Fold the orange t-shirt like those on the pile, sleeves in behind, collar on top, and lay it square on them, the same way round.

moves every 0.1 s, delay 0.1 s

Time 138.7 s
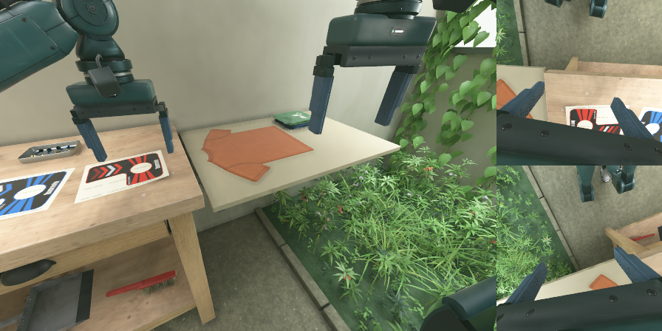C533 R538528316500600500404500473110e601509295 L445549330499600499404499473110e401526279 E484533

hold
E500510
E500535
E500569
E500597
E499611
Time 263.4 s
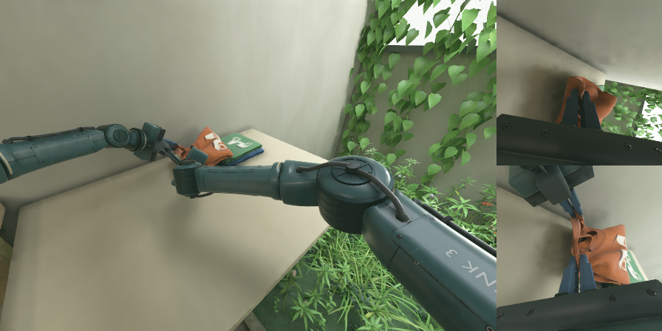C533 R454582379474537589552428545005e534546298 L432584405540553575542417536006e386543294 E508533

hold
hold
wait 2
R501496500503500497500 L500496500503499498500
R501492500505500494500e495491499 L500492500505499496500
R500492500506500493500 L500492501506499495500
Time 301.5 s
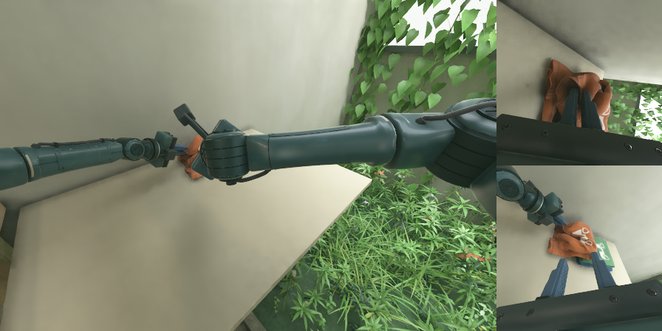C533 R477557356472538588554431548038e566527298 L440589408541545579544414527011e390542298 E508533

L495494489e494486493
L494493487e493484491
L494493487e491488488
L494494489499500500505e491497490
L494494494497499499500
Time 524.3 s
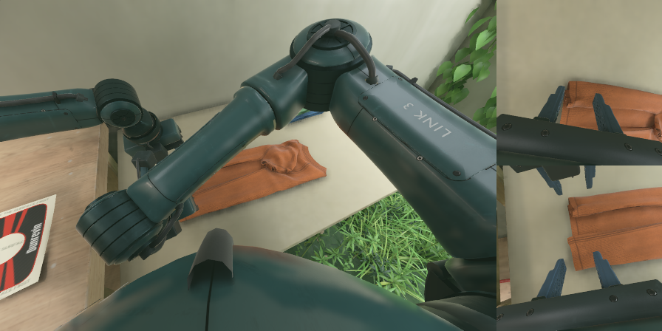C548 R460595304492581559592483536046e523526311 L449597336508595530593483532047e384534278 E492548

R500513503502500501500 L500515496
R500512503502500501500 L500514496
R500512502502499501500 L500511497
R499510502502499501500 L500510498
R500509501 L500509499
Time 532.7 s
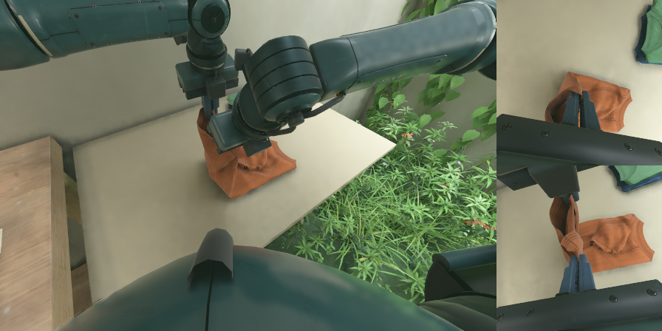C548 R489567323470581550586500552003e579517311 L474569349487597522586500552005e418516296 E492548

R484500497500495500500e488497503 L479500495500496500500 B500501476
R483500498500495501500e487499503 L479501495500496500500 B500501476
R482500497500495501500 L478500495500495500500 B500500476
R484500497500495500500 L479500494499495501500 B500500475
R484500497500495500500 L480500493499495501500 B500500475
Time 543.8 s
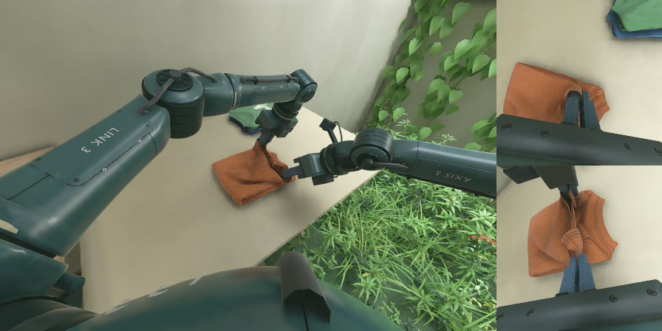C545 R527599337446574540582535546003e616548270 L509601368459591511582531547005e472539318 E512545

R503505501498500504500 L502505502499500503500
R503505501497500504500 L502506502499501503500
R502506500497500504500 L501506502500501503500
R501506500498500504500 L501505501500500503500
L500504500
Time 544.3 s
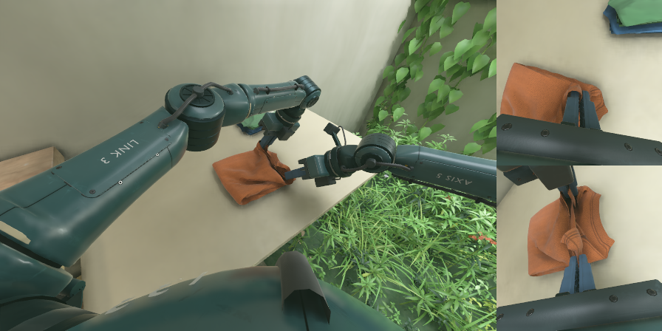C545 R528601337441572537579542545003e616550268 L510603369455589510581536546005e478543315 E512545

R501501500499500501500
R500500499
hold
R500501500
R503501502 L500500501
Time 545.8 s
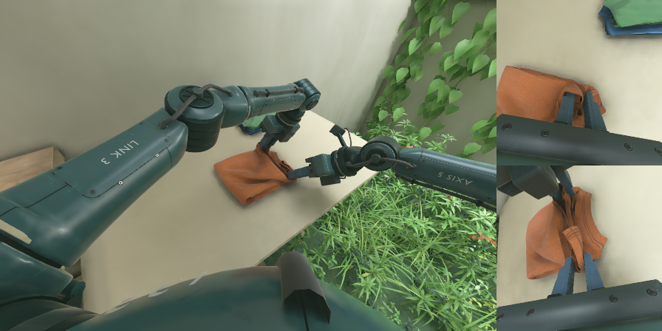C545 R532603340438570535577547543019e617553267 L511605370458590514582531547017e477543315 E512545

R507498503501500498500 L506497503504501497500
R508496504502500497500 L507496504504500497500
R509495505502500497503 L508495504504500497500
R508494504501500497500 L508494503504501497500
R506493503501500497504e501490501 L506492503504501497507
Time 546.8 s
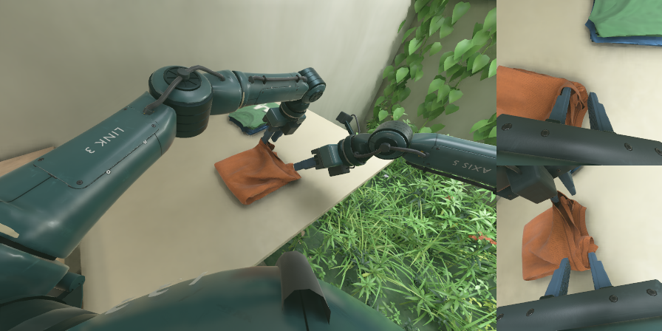C545 R537596343446574540582534546035e618546267 L515598373466591524585519549033e474537317 E512545

R493487497503499495505 L496485498500500499505
R491485496503500495500 L494484497501500499500
R491486496502500495500 L493484497501500499500
R494491497501500497500 L495490498
hold
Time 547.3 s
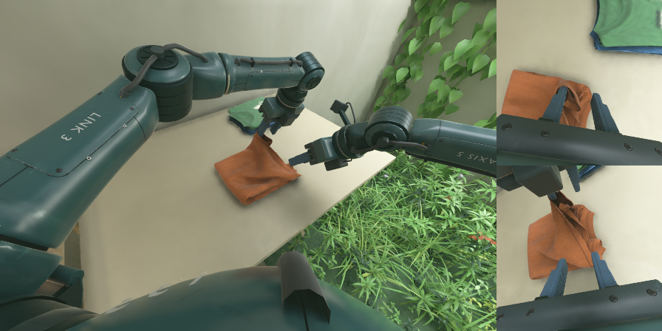C545 R533589341453577544584524548040e617541269 L512589372467591525586517549040e467531319 E512545

hold
hold
hold
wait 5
L502499502
L505499503502500499497
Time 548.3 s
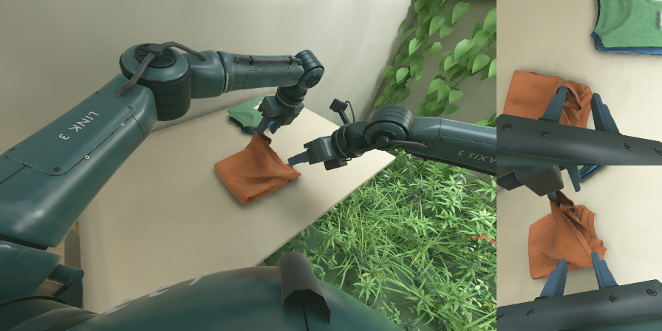C545 R533589341453577544584524548040e616541269 L512589371467591525585518549040e467530319 E512545

L506498504
L505497504502500499500
L505497504502500499500
L505496503503501499500
L504495503
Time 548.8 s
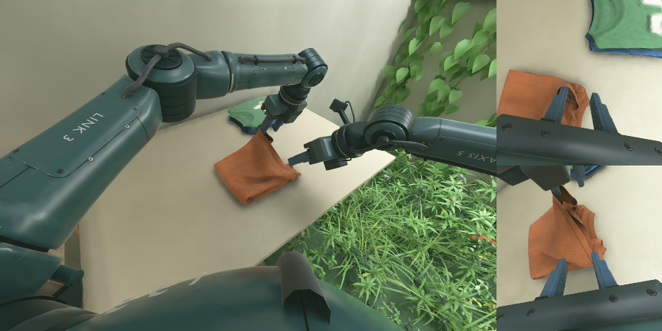C545 R533589341453577544584524548040e616541269 L515588373469591527586515549037e469530318 E512545

L503494503502500500500
L504492503
L503491503501500499503
L502490503501500498500
L502490503502500499500
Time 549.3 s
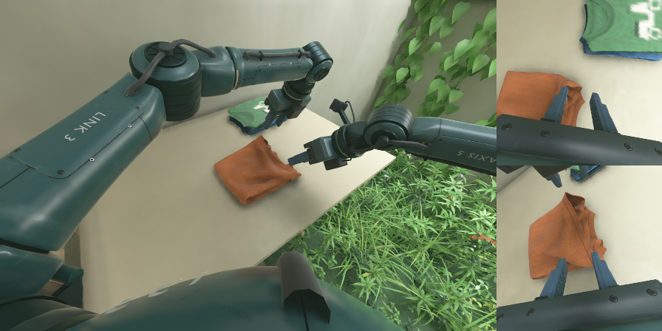C545 R533589341453577544584524548040e616541269 L517584375470590531586512549038e471529317 E512545

L501493502
hold
hold
hold
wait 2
R498500501 L498500500 B500500499
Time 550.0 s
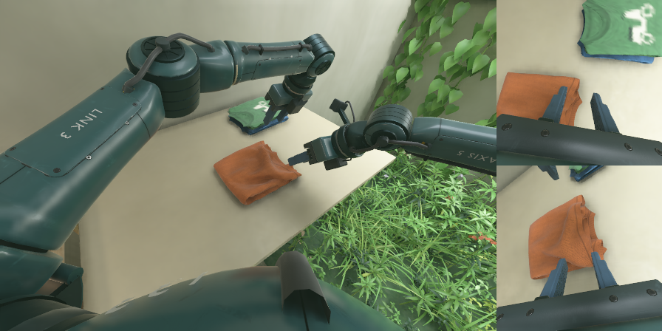C545 R533589341453577544584524548040e616541269 L518582376470590532586511549040e471528317 E512545

R494500502500499500500 L493500501500499500500 B500500495
R491500503500498500500 L488500501500498499500 B500500489
R489500503500497500500 L485500502500497500500 B500500485
R488500503500497500500 L485500502500497500500 B500500485
R490500502500498500500 L487500501500497500500e490495502 B500500487
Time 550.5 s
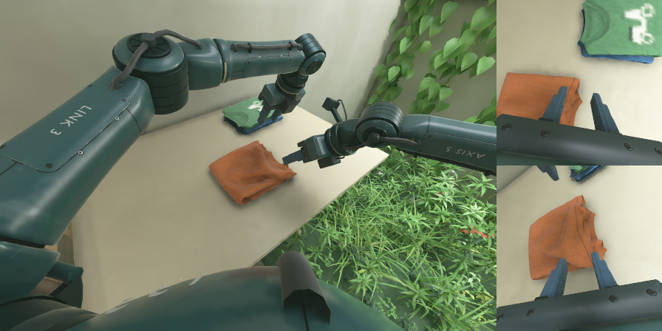C545 R528589342451577542582524551040e613541273 L511582376469590531584510553040e465527319 E512545

R493500501500498500500 L491500501 B500500491
hold
L499500500
hold
hold
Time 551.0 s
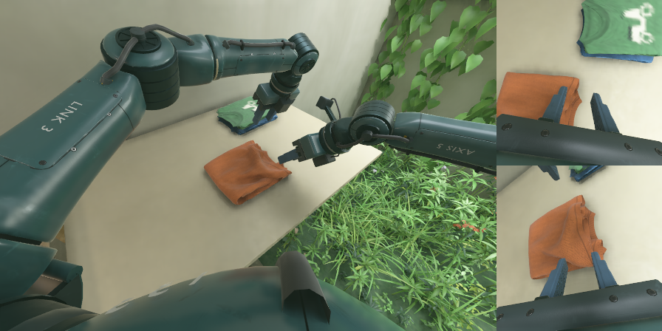C545 R526589342451577541581524553040e612541274 L509582376469590531584510554040e463526319 E512545

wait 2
R500499500e500501500 L500499500e500501500
Re500504500 Le500504499
Re500507500 Le500507498
Re500509500 Le501509498
Re500509500 Le501509498
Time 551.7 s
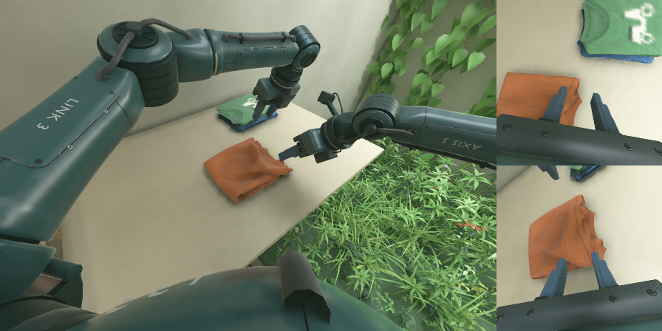C545 R526584342451577541581524553040e612539274 L509577376469590531584510554040e463524318 E512545

Re500509500 Le501509497
R500500501e500509500 Le502509497
Re500508500 L500501500e502508498
R500500500e500505500 Le501505499
hold
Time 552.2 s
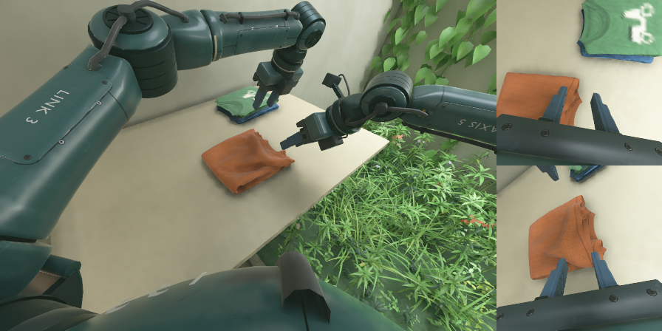C545 R526577342451577541581524553040e612535274 L509569376469590530584510554040e464520317 E512545

R500501500
hold
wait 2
R500502500500500500503 L499504500498500500503
R500504501500500501505 L498507499497499500505
R500505501 L498510499496499500500
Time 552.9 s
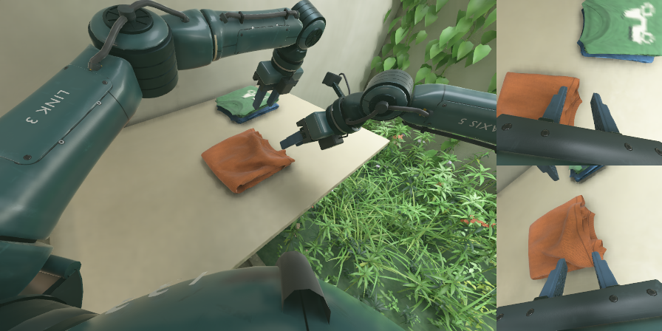C545 R526577343451577541581524553043e612536274 L509570376469590530584511554042e464521317 E512545

R501505501500500501500 L498511499495499500500
R501506501500500501500 L497512498495499499500
R501506502500500502505 L497512498495499499505
R500506502 L497512499494499500500
R500506502500500501500 L498513499494499500500
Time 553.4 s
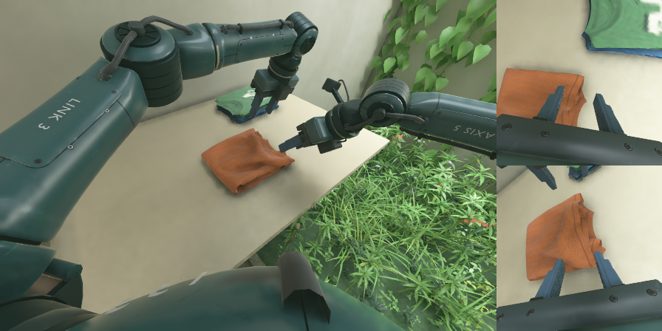C545 R526580343449575541581526553050e613538273 L508576376469593521583515554050e465525318 E512545

R501507502500500501500 L497514498494499500500
R501507502500500502505 L497513498494499500505
R501507501 L497513498494499500500
R500506501499500502500 L497512499495498500500
R500506502 L497512499495498500500
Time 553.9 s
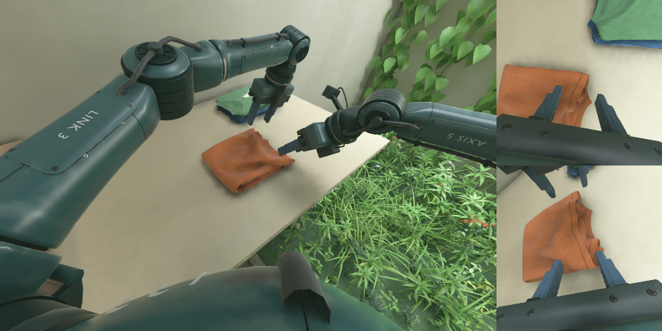C545 R527583344447574541580528553055e613541273 L506583375469595510582521554055e468530318 E512545

R500506502500500501505 L498511499495499499505
R500505501 L498510499496500499500
R500504500500500501500 L498508499497499500500
L499505499
L500502500499500500500
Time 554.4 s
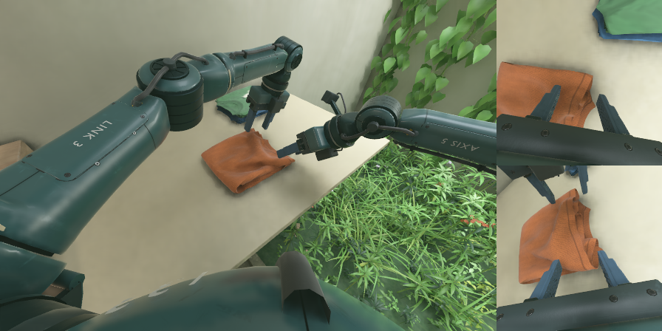C545 R527586345445573540579530553060e613543273 L505588374470595501580525554060e472535318 E512545

hold
hold
R500503500 L500502500
R500505500 L499505500
R500507501 L499508500
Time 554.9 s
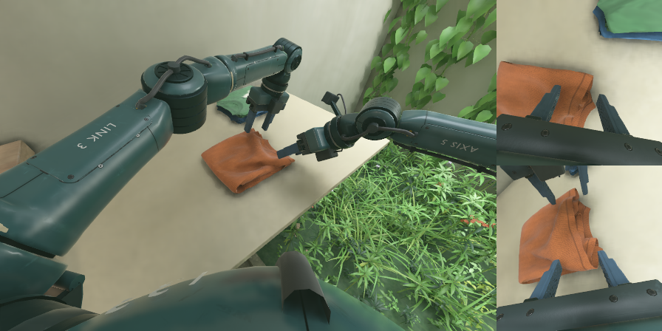C545 R527587345445573540579531553060e613543273 L505589374470595500580526554060e472535317 E512545

R499508501 L499508500
R499509500 L499508500
R500508500 L499509500
R500508500 L499510500
R499508500 L499509500
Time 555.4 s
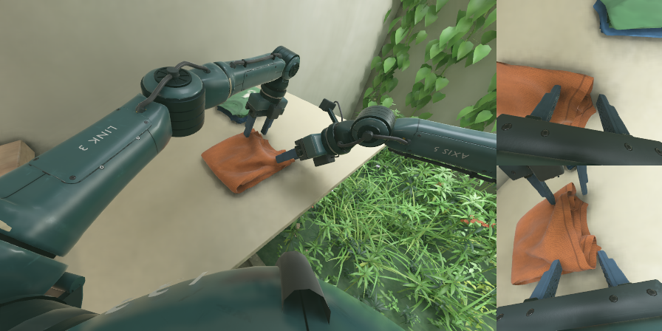C545 R526591345445573540579531553060e613545273 L504593374470595500580526554060e471537318 E512545

R499507500 L499507500
R500506500 L499506500
hold
R500505500499500500503 L499506500
R500505500499500500503
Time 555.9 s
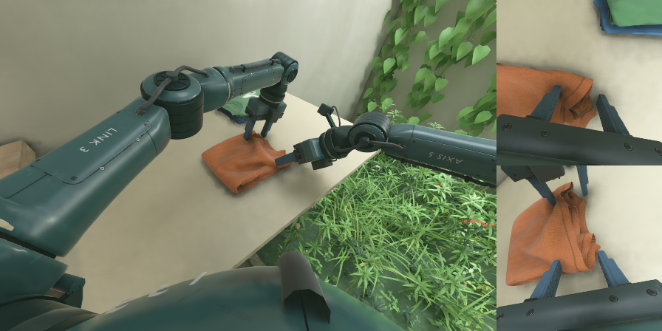C545 R526593345445573541579530553060e613547274 L504596374470595501581525554060e470539319 E512545

hold
R501505501
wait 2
R498506499498500501491 L496506498498500502492
R496506498498500502482 L493506496498500503483
R494507496497500502500 L492506495498500504500
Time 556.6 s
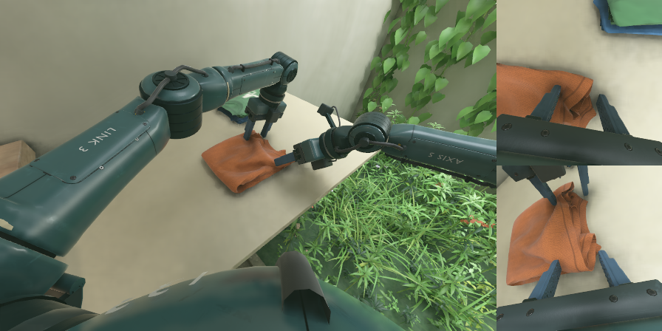C545 R526593345445572541579530553063e613547274 L504596374470595501581525554056e469539319 E512545

R491506494497499502481 L491506495497500504490
R491506494 L492506496497500503490
R492505496498499502490 L492506496497500503490
R491506495 L492506496498499503490
R492505496498499502490 L492505496498499503490
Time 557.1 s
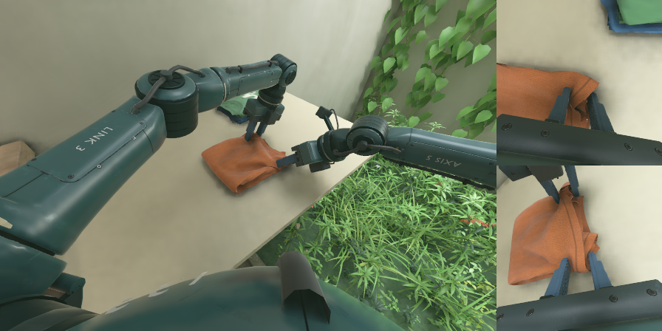C545 R524594344443572540579533552026e612547274 L501596372466594499580529553025e467539320 E512545

R492505496 L493504497498500503490
R494503497 L495503498
R495503498498499501491 L497503499499500501492
hold
hold
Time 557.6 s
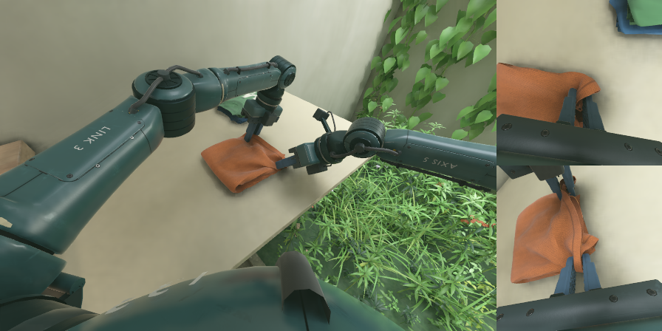C545 R522595342442572538578535552009e612548274 L500596371464593497579532553009e467539320 E512545

hold
R499501500500500500500
L499503500499500500495
L499503500499500500495
L500504500
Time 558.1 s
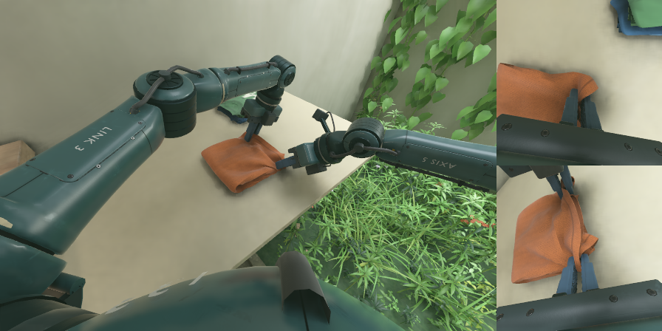C545 R522595342442572538578535552009e612548274 L499596371464593496578533553007e467539320 E512545

hold
hold
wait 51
R499498499500500499500 L499500499501500499500e492495502
R498495499501500498500e499492502 L499497499502500498500e486489502
R497492499502500498500 L498494499502500497500e484490503
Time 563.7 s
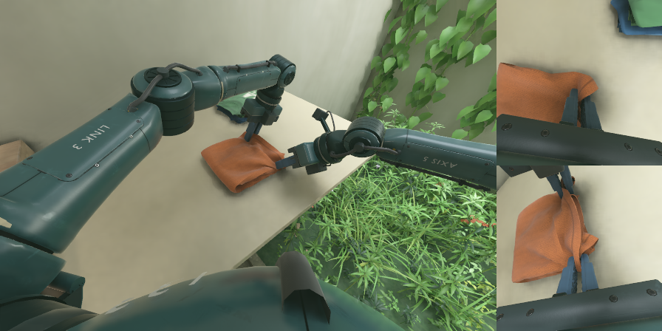C545 R522594342442572538578535552008e612547274 L499595371464593497579532553007e466538320 E512545

R497490499502500497500 L497492498502500497500
R497489499502500497500 L498490498502500497500
R497488499503500497500 L498488498503501496500
R498488498503500497500 L498487498503500496500
R497488498502500497500 L497488498502500497500
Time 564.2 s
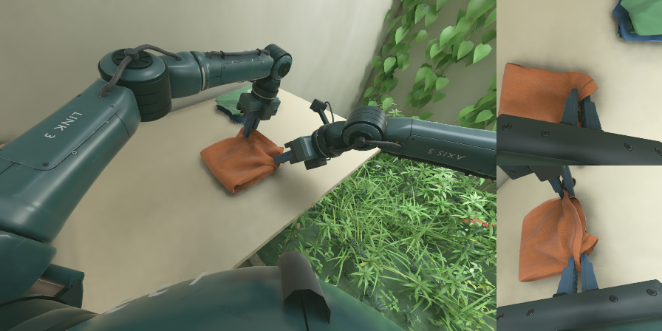C545 R520588341447574542580527554008e611542275 L498589370471596502581524554007e456531321 E512545

R497488498502500496500 L498488498502500497500
R497489498502500496500 L498488498503500496500
R497489498502500497500 L498489499503500496500
R497490498502500497500 L498490499502500497500
R498492499502500497500 L498491499502500498500
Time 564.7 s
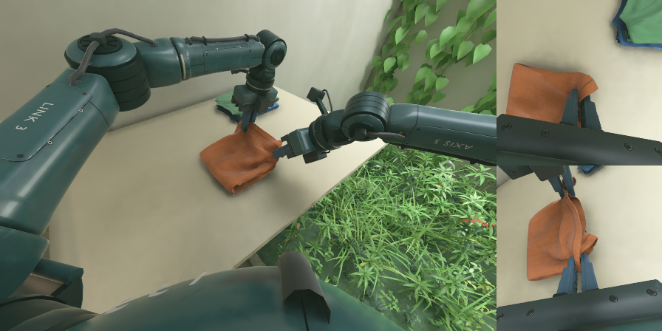C545 R519582340451575544581521554008e610538276 L497584369476597507582517555007e450528322 E512545

R498493499502500498500 L498492499502500498500
R499496499
hold
L500500500
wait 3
R498493498501497498500 L497493498501497498500
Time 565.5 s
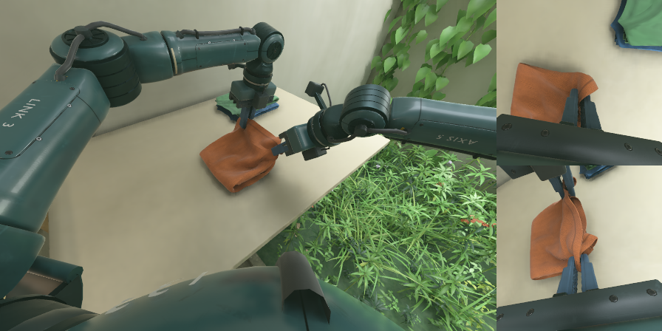C545 R518580339453575546582517555008e609536277 L496581369478597508582514555007e446526322 E512545

R495487496503495497500 L495487496503495497500
R493484495504496497495e496488502 L493483496504496496500
R493485496503498497500e496486502 L494484496504499496500
R494484497503500497500 L494484496504500496500
R494485496503500497500 L495485496504500496500e484490496
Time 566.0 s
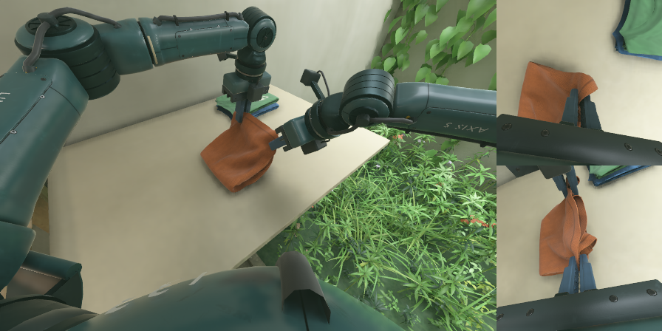C545 R515573338455576547579510560005e607531278 L494574367483598513580506560007e439523321 E512545

R495484497504500497500 L495485497504500496500e485488495
R495484497504500496500 L495485497504500496500e485493496
R495485498503500496500 L495485498504500496500e486494496
R496485498503500497500 L495485498504500496500
R497485499504500497500 L496485499504500496500
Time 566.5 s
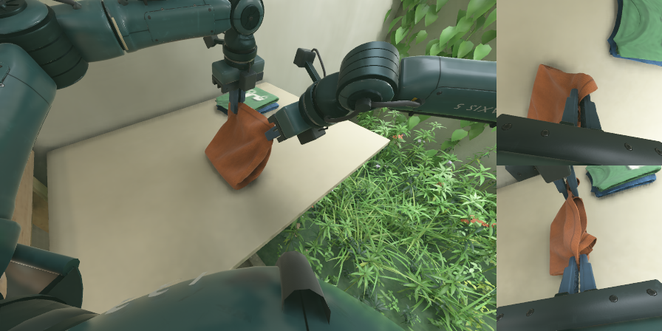C545 R512563336460575553580501560005e604524279 L490565365491597521580494560007e429517318 E512545

R496485499504500497500 L497485499504500496500
R496485500504500496500 L497485500503500495500
R497485500503500496500 L498484500503500495500
R497485501503500497500 L497484501504500496500
R497485501504499497500 L497484501504499496500
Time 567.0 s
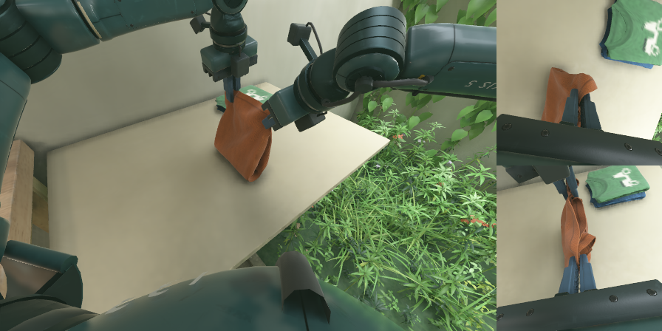C545 R510555336465574557580492560005e601518280 L489557365499596528579484559006e423515316 E512545

R497484502504499496500 L496484501504499495500
R497484503504500496500 L496484502504500495500
R496484503504500497500 L495484503504500495500
R496485503504499497500 L496485503504499495500
R496486504504499496500 L496486503505499495500
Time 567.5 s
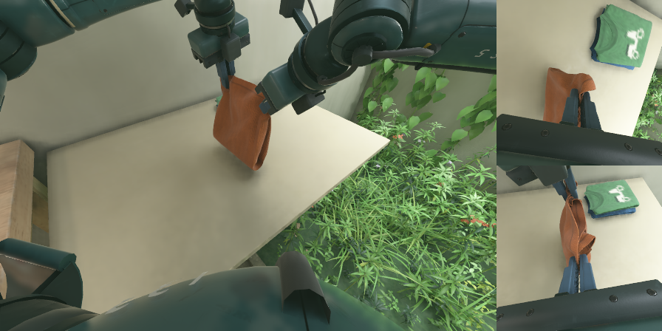C545 R509547337468572562579484560005e598514280 L487549366506594534577474558006e419514314 E512545

R496487505504499496500e492488500 L496487504505500495500e490496494
R496488505504499496500 L495488504504499495500
R496489505504500496500 L495488504504499495500
R497490506505500496500 L496489506505499495500
R497491508505499496500 L496491508505499495500
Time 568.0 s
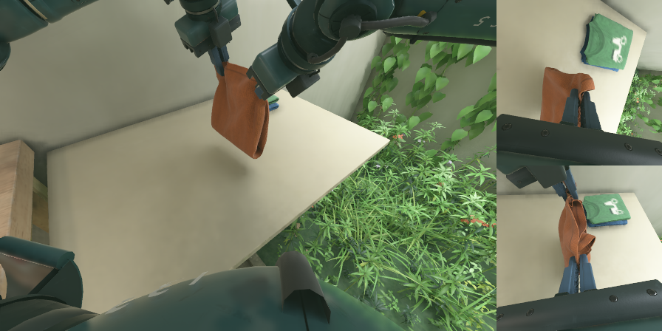C545 R507540340473569567576472559005e593508280 L484542369515589542573461557006e413513311 E512545

R497492510505499496500 L497492509505499495500
R498492512505499495500 L497492511505499494500
R498493514505498495500 L497492513505499494500
R498494515505498495500 L497492515505499494500
R499494516506499495500 L498493516505499494500
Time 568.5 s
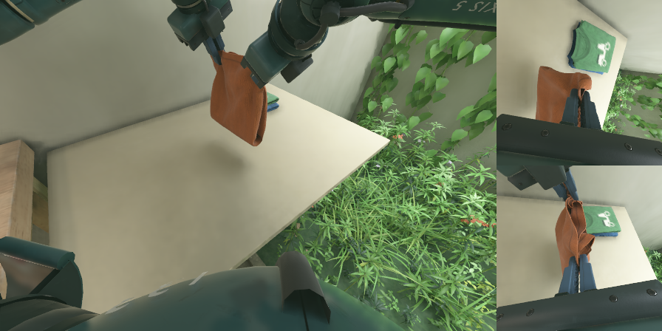C545 R505537346477566572572462558005e589506281 L483538374522584550568450554006e410514310 E512545

R499494517506499495500 L498494516506499494500
R499496518506498495500 L498495517506499494500
R499497518505498495500 L498495517505498495500
R499498511503499497500 L499497511503499497500
R500499504 L500499504
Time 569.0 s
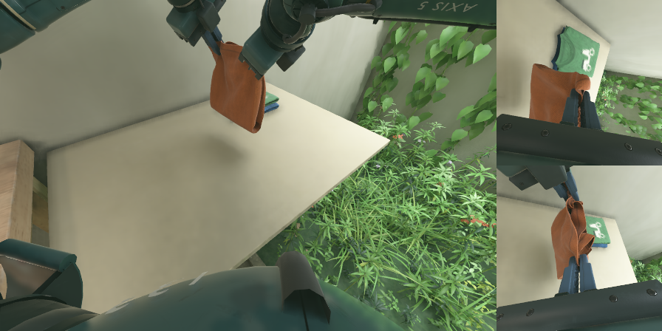C545 R505534355481561577566450556005e584506283 L482535383529576558561439551006e408517310 E512545

R501500500501500500500
hold
R500500500
hold
hold
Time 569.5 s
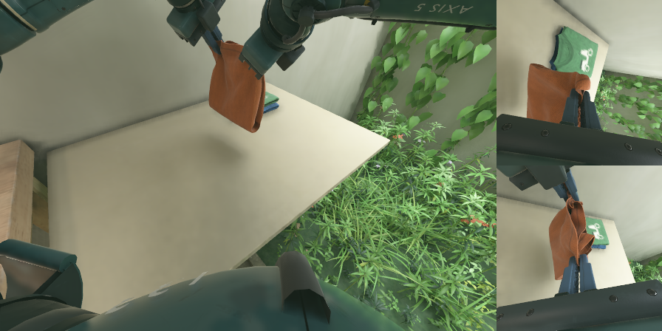C545 R505534355481560578566450555005e585506284 L482535383529576558561439550006e408517310 E512545

hold
hold
hold
hold
hold
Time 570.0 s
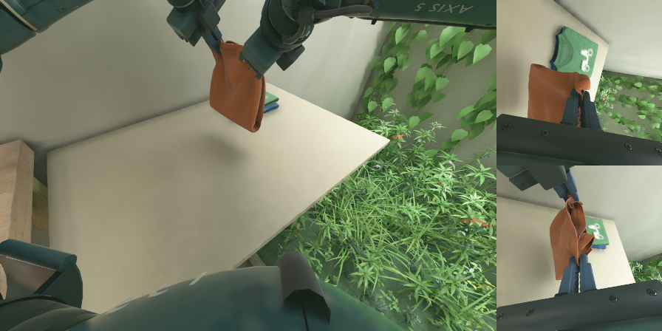C545 R505534355481560578566450555005e585506284 L482535383529576558561439550006e408517310 E512545

hold
hold
hold
hold
hold
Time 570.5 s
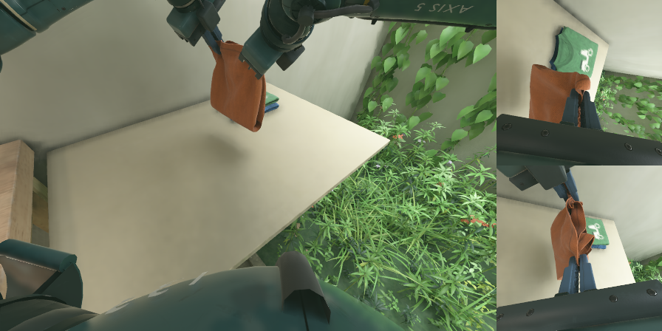C545 R505534355481560578566450555005e585506284 L482535383529576558561439550006e408517310 E512545

hold
hold
R498500510502500498500 L498500510503500497500
R496500520503500497500 L496500521505499495500
R495502524504500496500 L495501525506499494500e498506501
R496501524504501496500 L498501524506500494500e500505502
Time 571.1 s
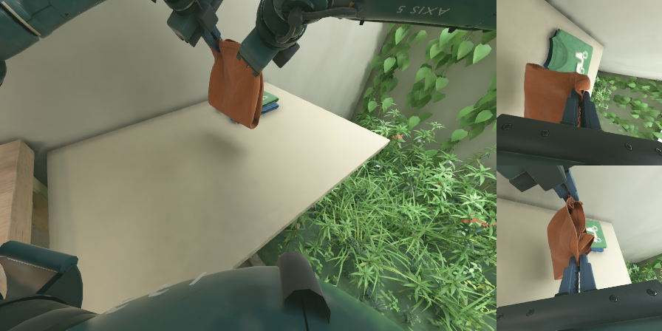C545 R504534361482559579565447554005e582506285 L481535389532572561557434548006e408519310 E512545

R496500523504500496500 L498500523506500495500
R496501523504500496500 L497500523506499495500
R497502522504500497500 L498500523506499495500
R498501521504500497500 L498500522506499494500
R498502520504500497500 L499501521506499494500
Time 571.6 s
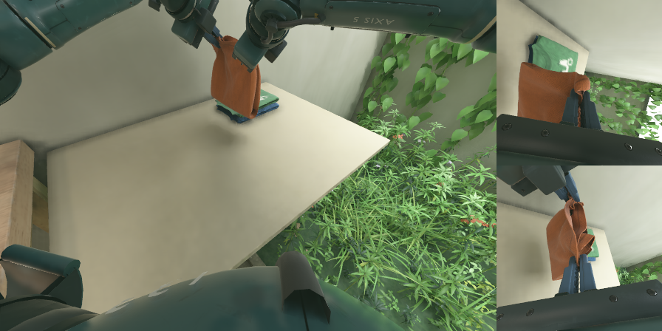C545 R502535373487554583561439550005e574509289 L480536401538562569550424541006e408522312 E512545

R499502520504500496500e486501504 L499501521506500495500
R499501520504500497500 L499501520505500495500
R499501519503500497500 L500501519505499495500
R500502518503501497500 L501502518505499495500
R501502517504501497500 L501501518505499496500
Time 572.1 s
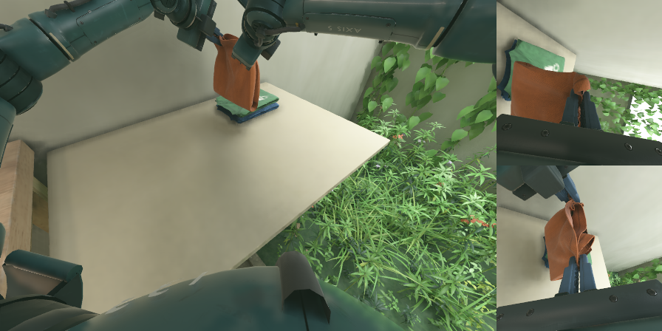C545 R502536384490550586558432546005e568511291 L480536412543552574543416534006e411527314 E512545

R501502516504500497500 L501501517505499496500
R502502516503500497500 L503501516505499495500
R502501515503500497500 L503502516504499495500
R502502515503500497500 L503502515504500496500e509503505
R503503514503500497500 L504503515504500496500
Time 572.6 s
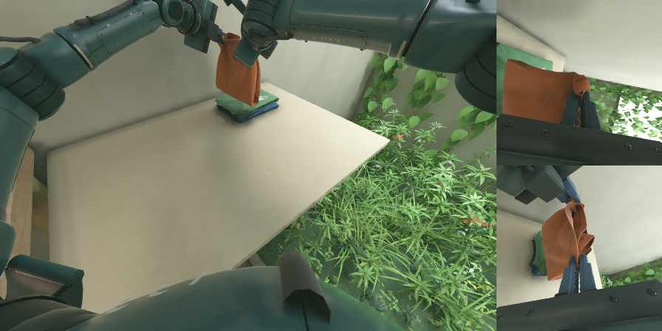C545 R503537394493545589554426541005e561515294 L481538422546541579535410527006e416531317 E512545

R503503514503500497500 L503503515504499496500
R503503514503500497500 L504503514504499496500
R504503514503500498500 L504503514504499496500
R504504513502500498500 L504503514504499496500
R504504513502500497500 L504504514504499496500
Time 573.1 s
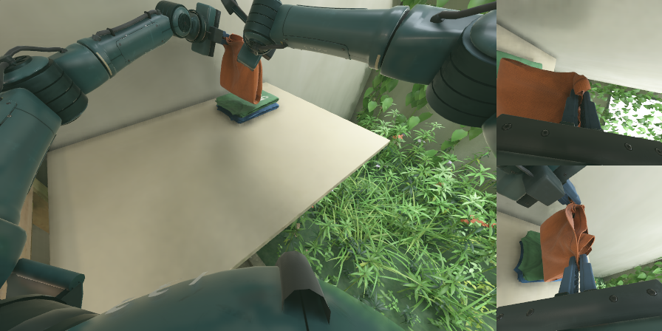C545 R505539401495542591550422538004e557518295 L483540430547533582528406521006e422535320 E512545

R504505513503500497500 L505505513503500496500
R504505513503500498500 L505505513503500496500
R505505512502501498500 L505505513503499497500
R504505511502500498500 L506504512503499497500
R505505511503500497500 L506504511503499497500
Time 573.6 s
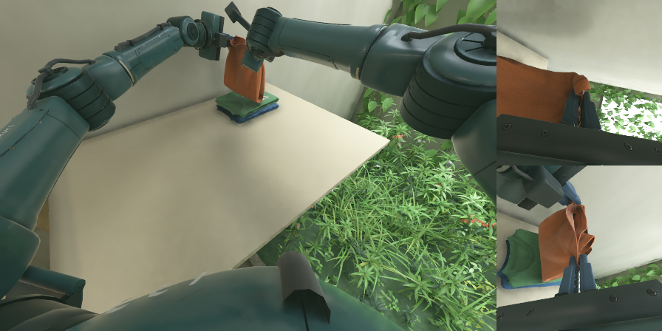C545 R507542407497539592547419535004e553522296 L486542436548526584522404517006e429538322 E512545

R506505511 L506505511503499497500
R506506510502500498500 L507506511503499497500
R507505508502500498500 L507506510503500497500
R505504505 L504504506502500498500
L501502502
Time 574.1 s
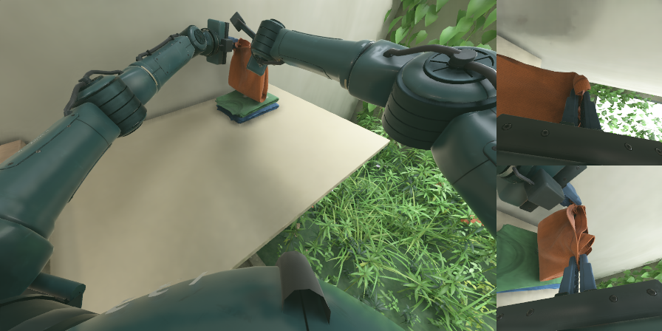C545 R510545412499535593544416532004e550526297 L490545442549519585517402512006e441542323 E512545

R499499500
hold
hold
hold
hold
